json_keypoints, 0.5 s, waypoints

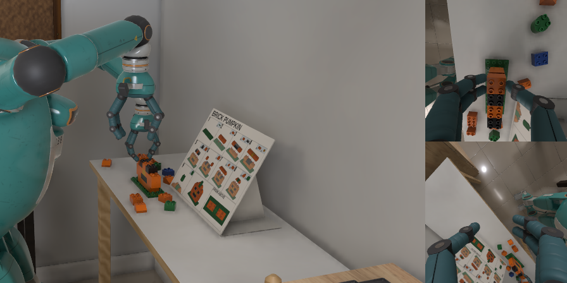R 338 -307 326, 1 1 -100, -92 39 -1, 56, tips 0 -37 146, 12 36 147, -12 36 147. L 406 285 92, -2 -1 -100, 98 21 -2, 29, tips 0 24 146, 12 -23 146, -12 -23 147. Base. Camera 234 -1679 681, 20 94 -26, 98 -19 4
{"right": {"points": [336.6, -308.2, 445.7, 372.8, -322.0, 325.9, 302.5, -292.6, 325.5], "thumb": [0.0, -37.2, 145.5], "index": [11.5, 36.1, 146.6], "middle": [-11.5, 36.1, 146.7]}, "left": {"points": [408.5, 285.7, 212.3, 430.5, 290.2, 91.9, 382.3, 279.8, 92.8], "thumb": [0.0, 23.6, 145.9], "index": [11.5, -23.0, 146.5], "middle": [-11.5, -22.7, 146.9]}, "base": [0.0, 0.0, 0.000]}

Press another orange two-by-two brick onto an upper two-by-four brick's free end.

{"right": {"thumb": [0.0, -37.5, 145.6], "index": [11.5, 36.2, 146.5], "middle": [-11.5, 36.4, 147.2]}, "left": {"points": [408.4, 285.4, 206.3, 422.8, 288.4, 86.0, 389.9, 281.2, 86.6], "thumb": [0.0, 20.2, 144.4], "index": [11.5, -21.3, 146.2], "middle": [-11.5, -21.1, 146.6]}, "base": [0.1, 0.1, 0.000]}
